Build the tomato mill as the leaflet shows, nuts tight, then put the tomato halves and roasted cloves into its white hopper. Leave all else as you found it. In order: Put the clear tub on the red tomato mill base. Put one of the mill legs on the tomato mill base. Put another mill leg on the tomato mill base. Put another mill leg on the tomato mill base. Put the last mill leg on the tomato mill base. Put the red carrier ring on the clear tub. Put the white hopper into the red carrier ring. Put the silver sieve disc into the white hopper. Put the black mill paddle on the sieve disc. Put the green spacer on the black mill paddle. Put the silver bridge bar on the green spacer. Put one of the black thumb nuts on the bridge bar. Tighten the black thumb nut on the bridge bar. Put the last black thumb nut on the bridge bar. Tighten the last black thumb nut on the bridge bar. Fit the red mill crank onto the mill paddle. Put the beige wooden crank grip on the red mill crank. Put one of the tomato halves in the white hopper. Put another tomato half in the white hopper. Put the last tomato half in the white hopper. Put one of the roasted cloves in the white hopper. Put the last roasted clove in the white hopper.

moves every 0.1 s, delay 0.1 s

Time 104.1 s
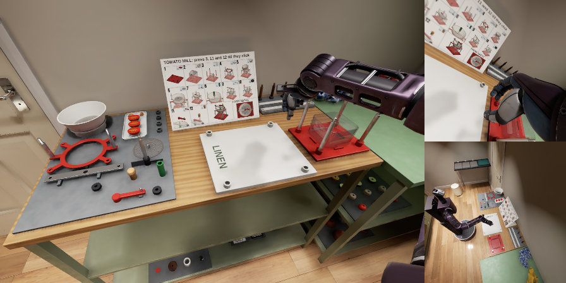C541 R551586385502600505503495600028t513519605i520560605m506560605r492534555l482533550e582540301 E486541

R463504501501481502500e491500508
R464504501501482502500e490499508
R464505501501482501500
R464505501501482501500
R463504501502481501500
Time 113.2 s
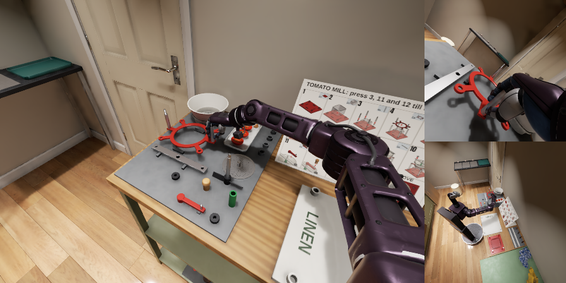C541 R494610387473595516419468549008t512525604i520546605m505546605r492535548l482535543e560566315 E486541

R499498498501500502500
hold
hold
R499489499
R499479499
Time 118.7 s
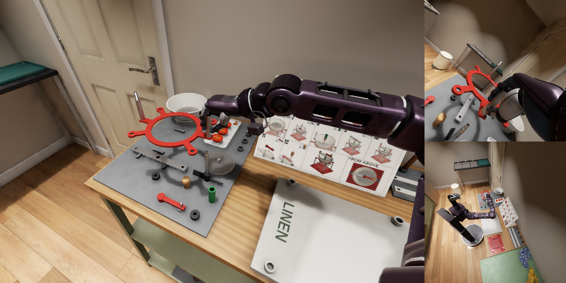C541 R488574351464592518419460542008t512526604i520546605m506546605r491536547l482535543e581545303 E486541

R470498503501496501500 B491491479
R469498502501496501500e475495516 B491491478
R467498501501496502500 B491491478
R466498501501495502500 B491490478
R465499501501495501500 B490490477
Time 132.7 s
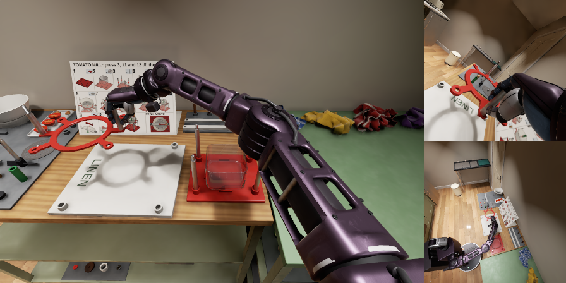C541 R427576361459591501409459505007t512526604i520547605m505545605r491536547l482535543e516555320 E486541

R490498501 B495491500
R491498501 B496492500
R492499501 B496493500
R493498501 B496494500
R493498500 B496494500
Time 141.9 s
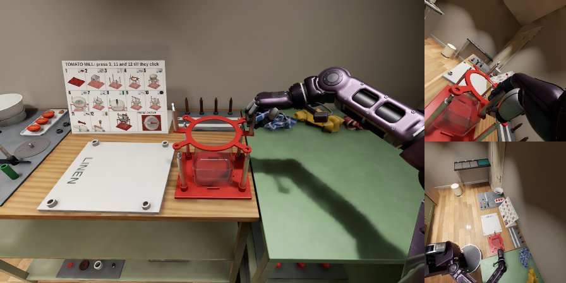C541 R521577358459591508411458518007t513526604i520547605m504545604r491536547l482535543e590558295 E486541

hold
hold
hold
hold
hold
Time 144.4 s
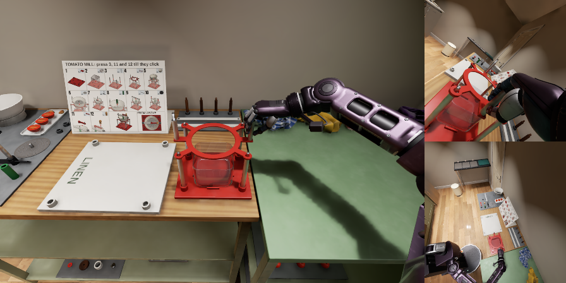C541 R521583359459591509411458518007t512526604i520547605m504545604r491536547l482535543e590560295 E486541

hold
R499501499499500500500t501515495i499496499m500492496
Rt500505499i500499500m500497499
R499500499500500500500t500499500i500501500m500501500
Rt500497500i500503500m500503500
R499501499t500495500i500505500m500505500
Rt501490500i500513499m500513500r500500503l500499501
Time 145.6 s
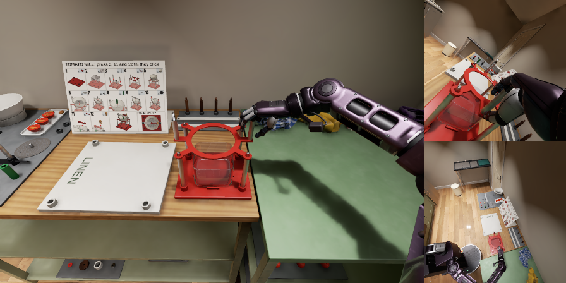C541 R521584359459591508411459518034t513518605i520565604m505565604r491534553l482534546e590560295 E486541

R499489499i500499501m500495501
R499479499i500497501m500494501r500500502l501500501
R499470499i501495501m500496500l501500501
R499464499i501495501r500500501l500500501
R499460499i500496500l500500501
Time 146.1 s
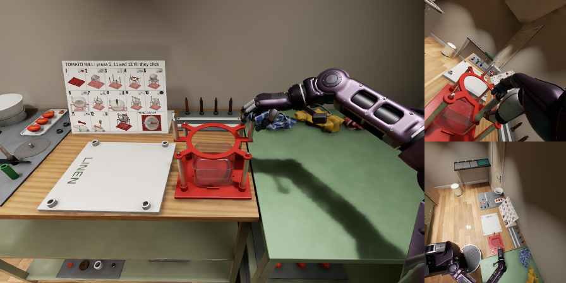C541 R521576359459591509411459519030t513519605i520563605m506560606r491534555l482533548e589558296 E486541

R499462499t500497500i500501500m500503500l500500501e495485505
R499468499e496487504
R499476499l500500501e497490502
R499487499
hold
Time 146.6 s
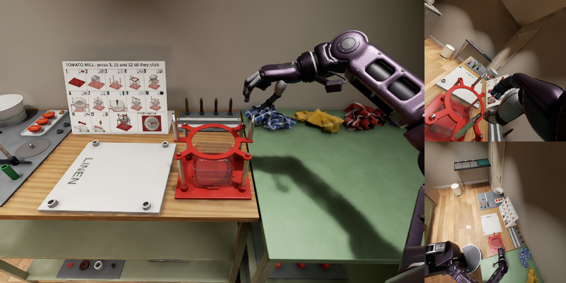C541 R521559359460591508411459518033t513516605i520562605m506562606r491534555l482533549e587551298 E486541

hold
hold
Rt500499500i500502500
Rt500494500i500508501m499504500r500500503l501499501
Rt500484501i499515501m499513501r500499520l502497511
Rt500478499i498522499m498522500r498519542l500507532
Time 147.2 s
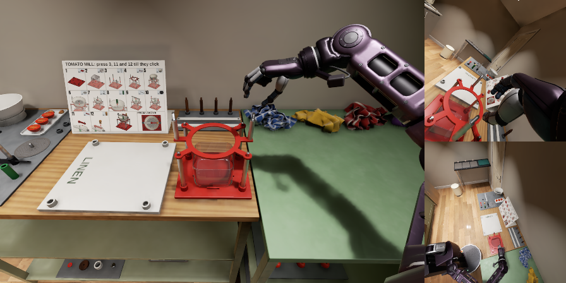C541 R521557359459591508411459519045t513510605i520570606m505567606r492533560l482532552e587550298 E486541

Rt500479498i498519498m498522500r497544544l496535540
Rm499515499r497555527l493556525
Rr500541507l493549506
Rr501518498l498524496
Rr501507499l500508496
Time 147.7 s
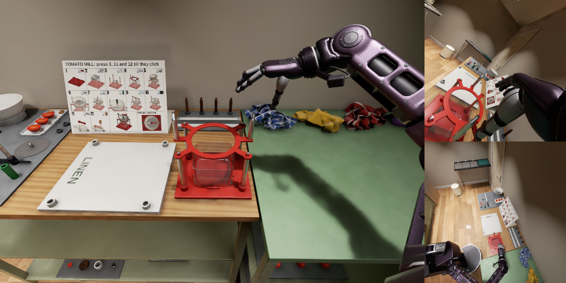C541 R521557359459591508411459519080t512490603i518589604m504589606r489587603l476585587e587550298 E486541

B501501501
Rr500502500 B504504503
B508510505
B513515508
B518520512
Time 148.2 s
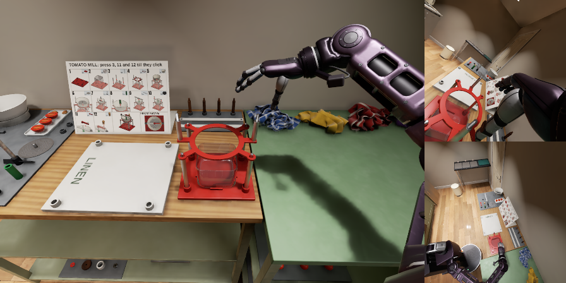C541 R521557359459591508411458519080t512489603i518589604m504589606r490590602l477587586e587550298 E486541

B522525515
B526531517
B529535519
B532538522
B536542524
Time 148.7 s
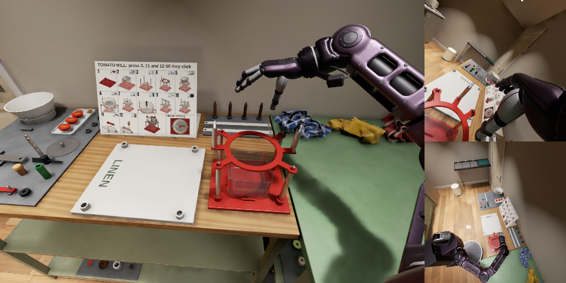C541 R521557359459591508411459518080t512489603i518589604m504589606r490590602l477588586e587550298 E486541

B539546526
B541549528
B543552530
B545554531
B546555531
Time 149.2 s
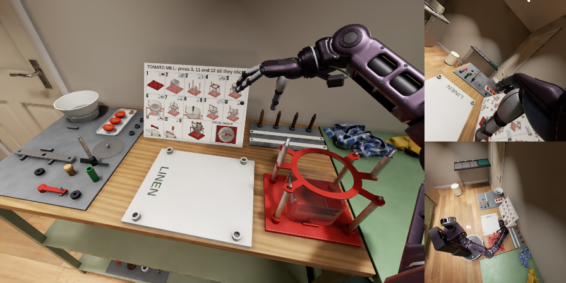C541 R521557359459591508411459519080t512489603i518589604m504589606r490590602l477588586e587550298 E486541

B546556531
B547557532
B547557533
B548557533
B546555531
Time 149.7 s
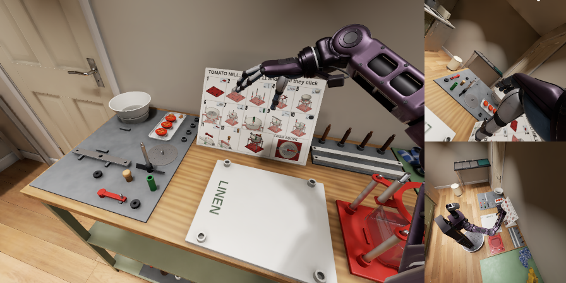C541 R521557359460591508411459519080t512489603i518589604m504589606r490590602l477588586e587550298 E486541

B545554530
B543552529
B542550528
B539546527
B536543525
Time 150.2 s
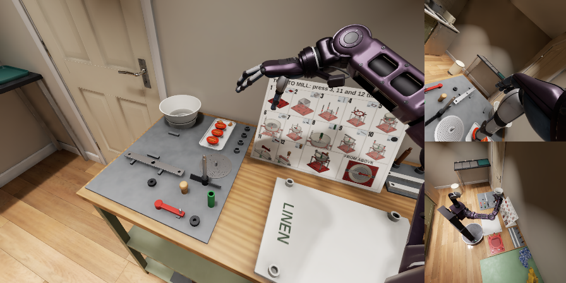C541 R521557359460591508411459519080t512489603i518589604m504589606r490590602l477588586e588550298 E486541

B533539523
B530535520
B526531517
B522526515
B518521512
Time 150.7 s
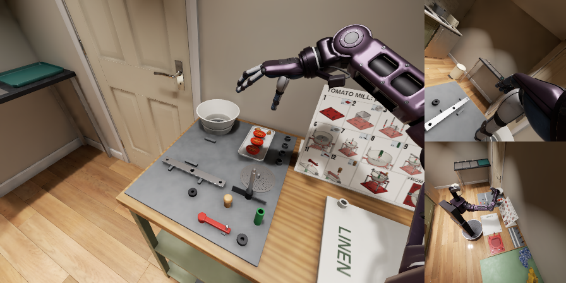C541 R522557359460591508411459519080t512489603i518589604m504589606r490590602l477588586e590550296 E486541

B514516509
B510511506
B505505503
hold
hold
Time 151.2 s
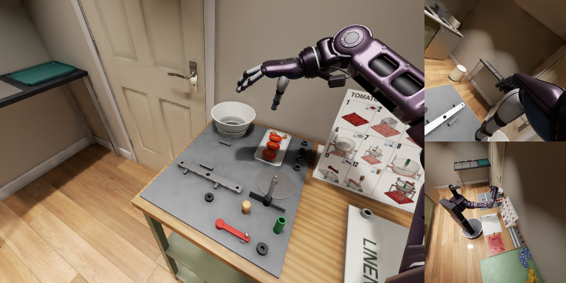C541 R522557359460591508411459519080t512489603i518589604m504589606r490590602l477588586e588550298 E486541

hold
hold
hold
hold
hold
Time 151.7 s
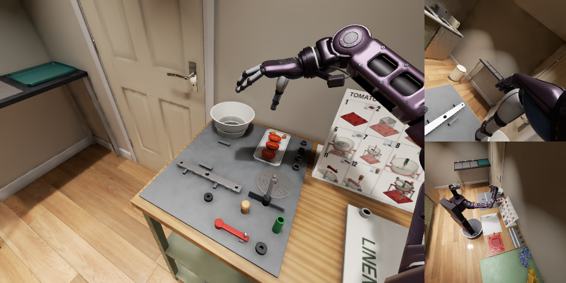C541 R521557359459591508411459519080t512489603i518589604m504589606r490590602l477588586e587550298 E486541

R499506504500505500500t500506501i500494501m500493500r500493500l500495503
R499514511501511500500t500512501i500488501m500489500r500488500l500492504
R499520516501515501500t500515501i500487501m500489500r500489500l500492504
R498522518501517501500t500513500i500489500m500489500r500489500l500492503
R498523519501518501500t500512500i500489500m500488500r500489500l500490502
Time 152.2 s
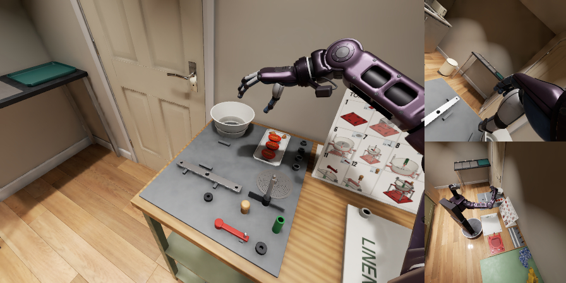C541 R521564364461591515415458533063t513502605i518576606m504578606r490579602l476580590e588552297 E486541

R498525520501519501500t500512500i500489500m500488500r500489500l500490502
R498525520501519501500t500506500i500491500m500489500r500489500l500492501
R498525521501520500500t500504500m500495500r500495500l500494500
R498525521501520500500t500499500i500499500m500499500r500496500l500495500
R498524520502519501500t500505499i500497499m500499499
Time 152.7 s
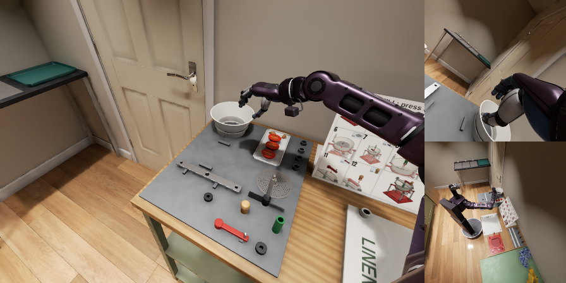C541 R521579378469590530434456562037t513514605i518564606m504564606r490564602l476566592e588555297 E486541

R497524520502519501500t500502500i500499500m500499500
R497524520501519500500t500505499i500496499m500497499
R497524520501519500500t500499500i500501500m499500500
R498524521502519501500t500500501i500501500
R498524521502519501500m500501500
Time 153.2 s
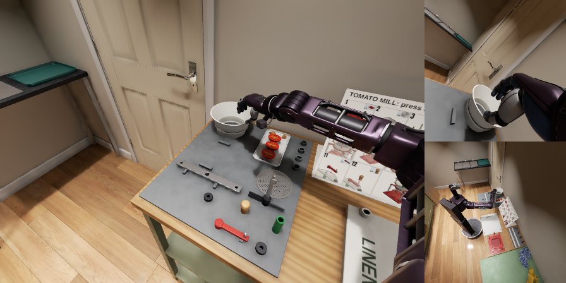C541 R520592389479589541459454579033t513516604i518562605m503563605r490563602l476565592e583561302 E486541

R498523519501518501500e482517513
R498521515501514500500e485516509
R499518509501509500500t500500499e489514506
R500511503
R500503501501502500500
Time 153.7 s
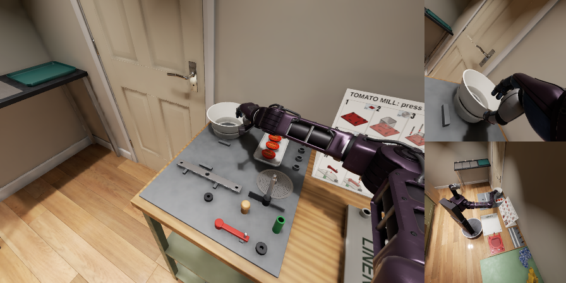C541 R520602396487588545477453585034t513516604i518563605m503563605r490563602l476565592e576568306 E486541

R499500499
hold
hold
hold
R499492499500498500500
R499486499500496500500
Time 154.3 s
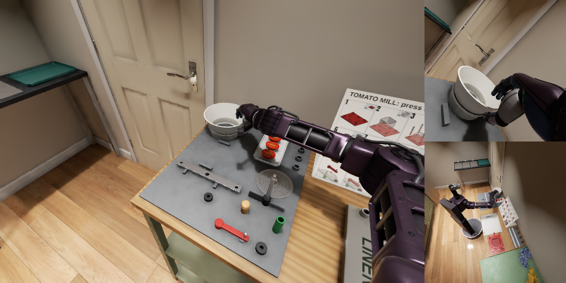C541 R520602396487588546477453585034t513516604i518563605m503563605r490563602l476565592e576568306 E486541

R500490498500491499500
R500497497500488499500
R500500498500487500500
R499501498500487500500
R499504499500491500500
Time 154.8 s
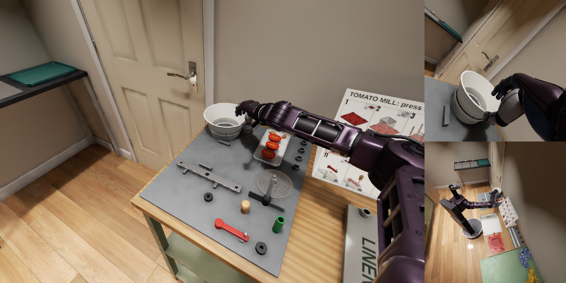C541 R520599396480588542461453579034t513516604i518563605m503563605r490563602l476565592e578562306 E486541

R500508499500495500500
R499508499
hold
hold
R499499498
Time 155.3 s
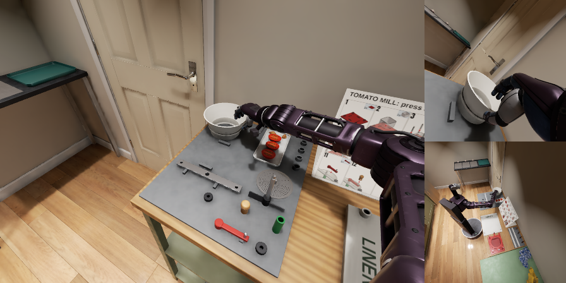C541 R520602396477588541456453577034t513516604i518563605m503563605r490563602l476565592e578562306 E486541

hold
hold
R497508502
R495518506
R493524509
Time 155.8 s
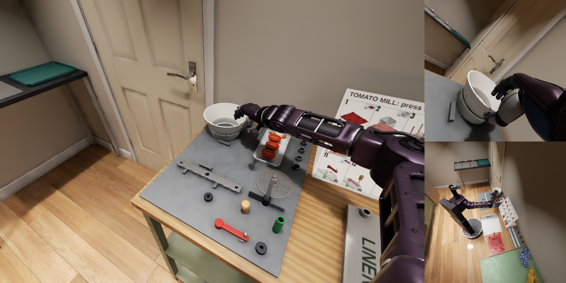C541 R519603396477588541456453577034t513516604i518563605m503563605r490563602l476565592e577563307 E486541

R493525510
R494521509
R495515507
R497508503
R498504500
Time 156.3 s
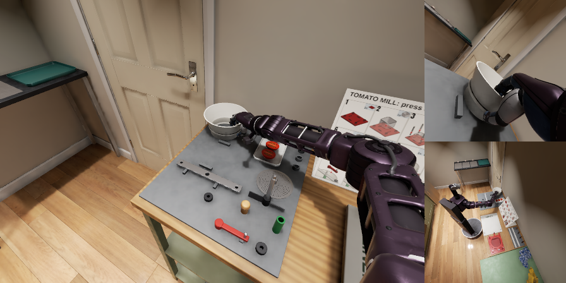C541 R516616401477588541456453577034t513516604i518563605m503563605r490563602l476565592e569568311 E486541

hold
R499499499
hold
Rt500504500i500495500m500496500r500494500l501495500
hold
Ri500495500m500496500r500494500
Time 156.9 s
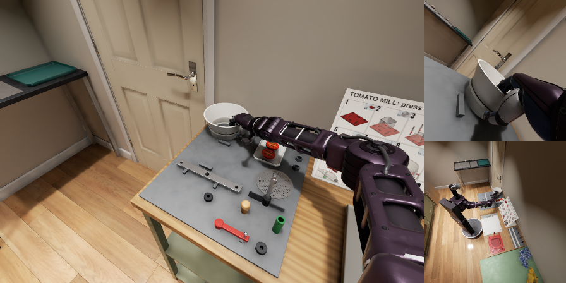C541 R516616402477588541456453577029t513518604i518559605m503560605r490559603l477561592e568568311 E486541

Rt500504500i500495500m500496500r500494500l500495500
Ri500495500m500496500r500494500
Rt500503500i500495500m500496500r500494500l500495500
Rt500503500i500495500m500496500r500494500l500495500
Rt500503500i500495500m500496500r500494500l500495500
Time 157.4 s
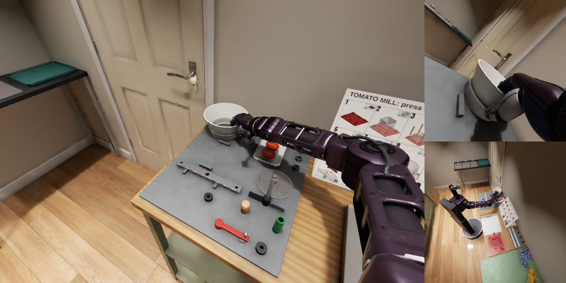C541 R516616402477588541456453577018t513523604i518552605m504555605r490551603l477555592e568569311 E486541

Rt500504500i500495500m500496500r500494500l500495500
Rt500504500i500495500m500496500r500494499l500498500
Rt500504500i500495500m500496500r500499499l500501500
Rt500504500i500494500m500496500
Rt500504500m500496500l500501500
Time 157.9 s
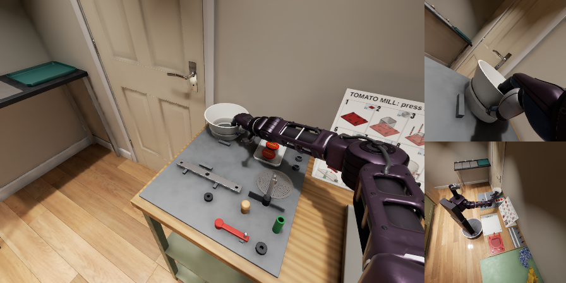C541 R516616402477588541456453577006t513528604i518545606m504549605r489546602l477552592e568568311 E486541

Rt500504500m500495500r500501500
Rt500504500i500498499m500495500
Rt500499500m500495500
Rt501516494i498488495m500497498r500498499l500499500
Rt504532482i497479489m500494495r501496498l500498499
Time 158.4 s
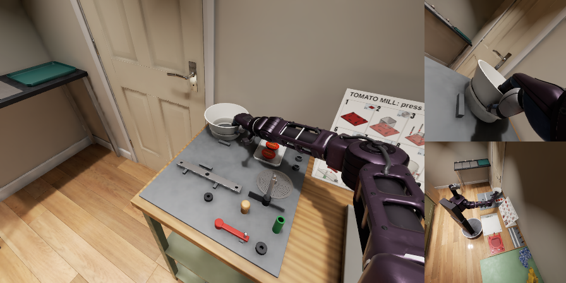C541 R516616402477588541456453577001t513530605i518544606m503543606r489547602l477552592e568568311 E486541

Rt507542471i497473485m501491493r501495498l500497499
Rt507539472
R498499498501500501500i497472484
R498497498505501501500i497472483m498490494r500496498
R499495497509502500500l500499500
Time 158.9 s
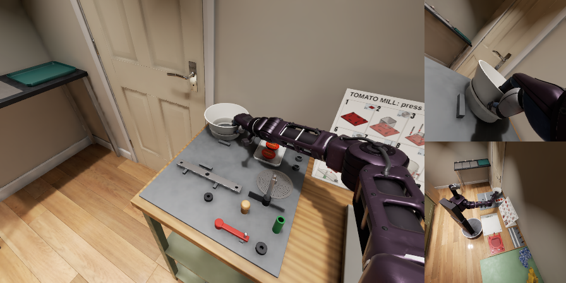C541 R516616401476588542456452576000t514534603i518543606m507543604r490545601l477550591e569569311 E486541

R500492497512504500500
R500488498513504501500
R500477497509503501500
R500464496
R499453492t505537474i497471483m500491495l501498500
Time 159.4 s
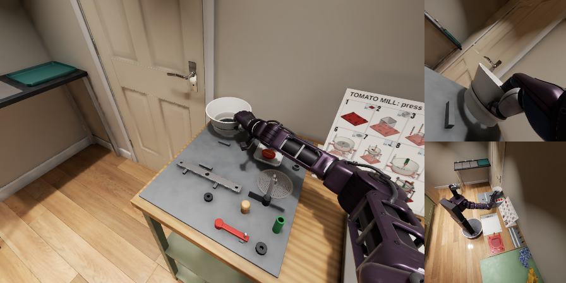C541 R516606401479579557461439569000t514534603i518544606m504543604r490544601l477550591e572581304 E486541

R498449488
R497448487
R497448487e511472500
R497448487
R498447487
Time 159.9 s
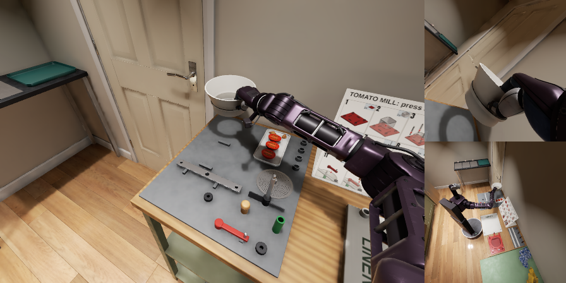C541 R515579395479579557461439569000t514534603i518544606m502543604r490544601l478549591e579568304 E486541

R498448487
R498448487t504537474m502492496l499499500
R497449487
R497452488
R497461490
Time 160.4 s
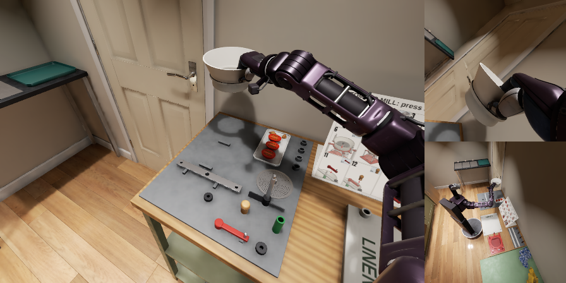C541 R515555389478579557461439569000t514534603i518544606m503543604r490544601l477548592e580558305 E486541

R498471492m501492495l499498499
R499484495
hold
hold
hold
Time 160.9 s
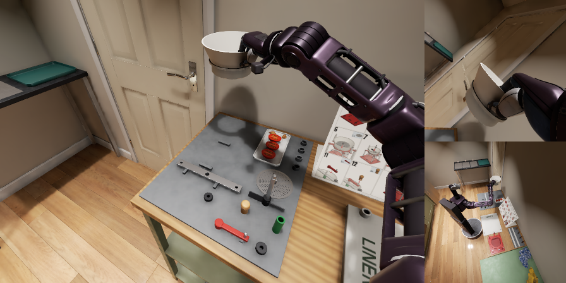C541 R514546387478579557461439569000t514534603i518544606m505542604r490544601l477548591e579553306 E486541

hold
B498498495
R499499499501501500500t503537474i496470482m499493496l501498500 B494495487
B490492477
B485489467
B481486458
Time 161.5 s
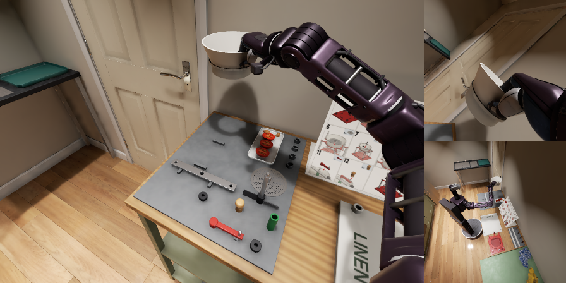C541 R515546387479579558461439569000t514534603i518544606m503543604r490544601l478548591e582554303 E486541

B477484450
B474482443
B471479437
Rt502537474i496471482r500498499 B468477430
B465476424
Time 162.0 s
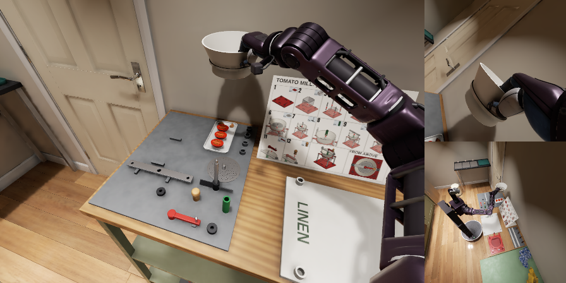C541 R514546387479579558461439569000t514534603i518544606m503542604r490544601l478548592e584553301 E486541

B464476422
B463475419
R498498497 B463474418
B462474418
B462474419
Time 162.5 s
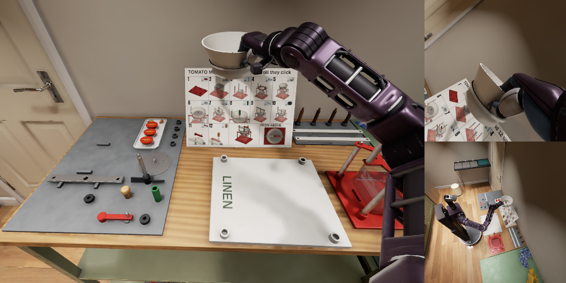C541 R514546387479579558461439569000t514534603i518544606m503542604r489544601l478548592e583553301 E486541

Rt502536475l499498499 B464475421
B466476425
B467478429
B470479435
B473481441
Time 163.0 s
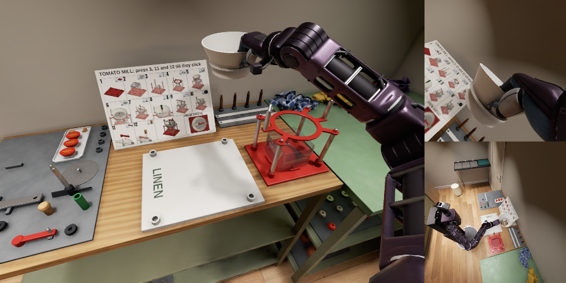C541 R514546387479579558461439569000t514534603i518543606m503542604r489544600l477547591e582554303 E486541

B477483448
B481486456
B485489466
B489492476
B493495485
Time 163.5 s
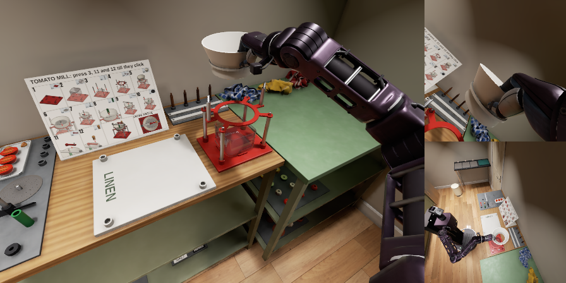C541 R514546387479579558461439569000t514534603i518543606m503542604r489544600l477547591e578554306 E486541

Rt501536475i496470482m501494497r501498500
hold
hold
hold
hold
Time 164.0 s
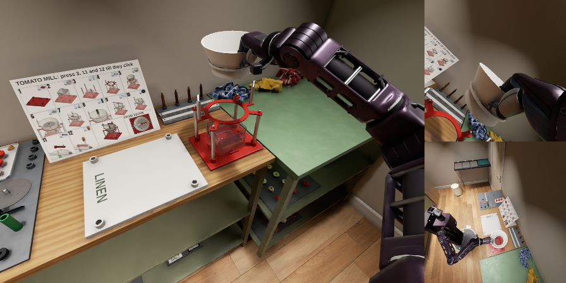C541 R514546387479579558461439569000t513534603i518543606m502542604r490544601l477548591e579554306 E486541

hold
hold
Rr500497499
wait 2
R498509495500500500500
R496521491498500500500
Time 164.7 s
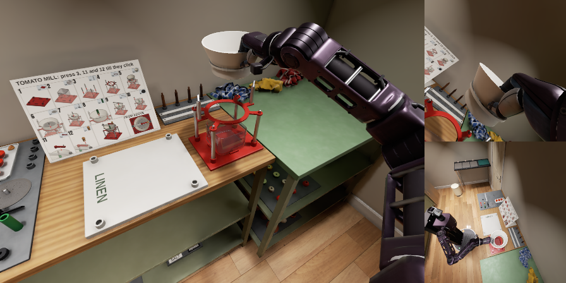C541 R514546387479579558461439569000t513534603i518543606m502542604r490544601l477548591e579554305 E486541

R495532488497500501500
R494537487497501501500
R494537487497501501500
R495534489497500500500t500536476r500496498
R496527493
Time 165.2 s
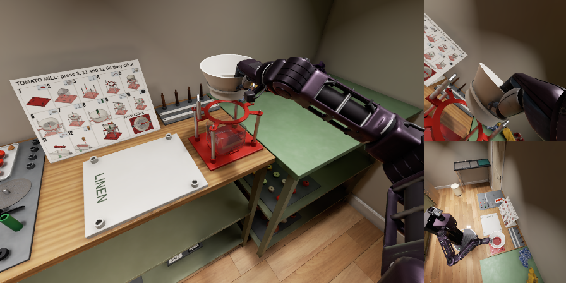C541 R512563382479582554463442573000t513533603i518543606m502542604r490544601l477548591e582561303 E486541

R498522495
R499517497
R499514498
R499508499
R499503499
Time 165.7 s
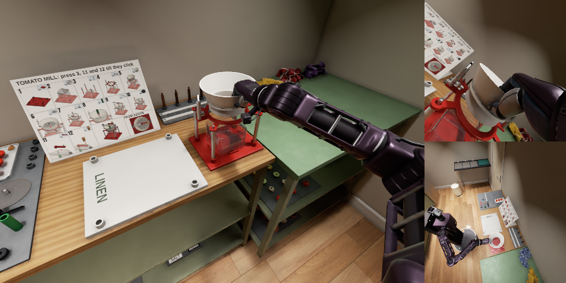C541 R511575380479583552462444574000t513533603i518543606m502542604r489543601l477548591e583566301 E486541

hold
hold
hold
R499503499500501501500
R499507499500501502500
R499512499
